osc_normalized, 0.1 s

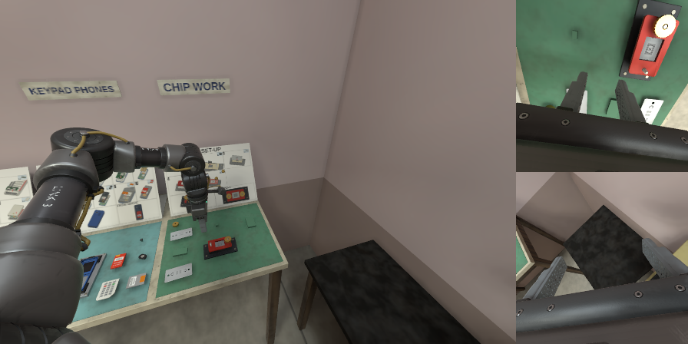R 479 -416 293, 71 25 -66, 19 -97 -16, 110. L 523 440 76, 0 -1 -100, -80 -60 0, 42. Base. Camera 133 37 609, 79 35 -50, 41 -91 0

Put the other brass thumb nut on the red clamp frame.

[0.000, 0.000, 0.000, 0.000, 0.000, 0.000, -1.00, -0.001, 0.139, 0.001, -0.003, -0.001, 0.273, 0.24, 0.000, 0.000, 0.000]
